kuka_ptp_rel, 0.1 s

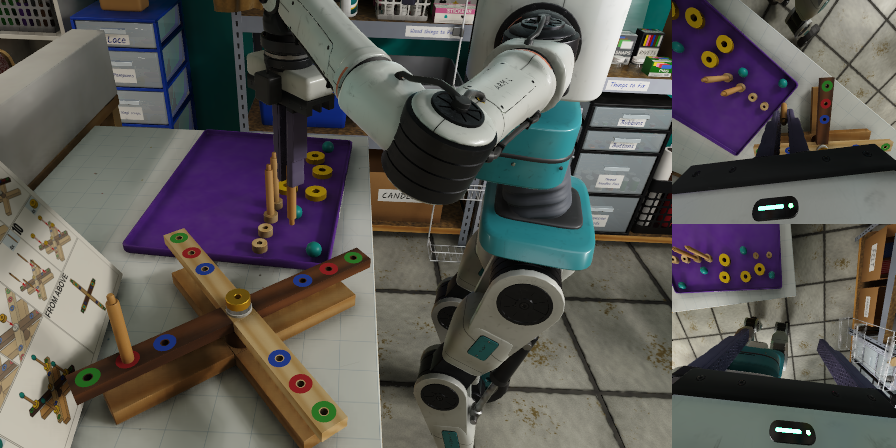R joints 141 38 -92 115 -41 98 -100, 277 -128 347, 0 0 -100, 0 -100 0, 128. L joints 85 77 -68 121 -81 106 -76, 357 350 175, 0 0 -100, -86 51 0, 13. Torso joints 384. Base. Camera 102 991 568, 22 -79 -57, -95 -29 3

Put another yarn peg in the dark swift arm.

L: PTP_REL {A1 0.12, A2 4.20, A3 0.95, A4 1.61, A5 1.27, A6 0.45, A7 -3.85}
L: GRIP(0.0)
